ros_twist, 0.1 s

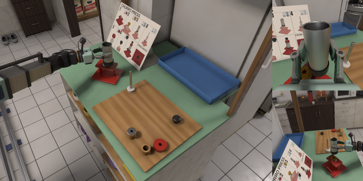R 830 182 202, 96 -27 -3, -27 -96 0, 50. Base. Camera 415 -660 833, 41 58 -71, 81 -58 0

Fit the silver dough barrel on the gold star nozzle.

twist: {linear: {x: 0.003, y: 0.045, z: -0.008}, angular: {x: 0.00, y: 0.00, z: 0.00}}
gripper: {position: 0.038}
cmd_vel: {linear: {x: 0.000, y: 0.000}, angular: {z: 0.00}}
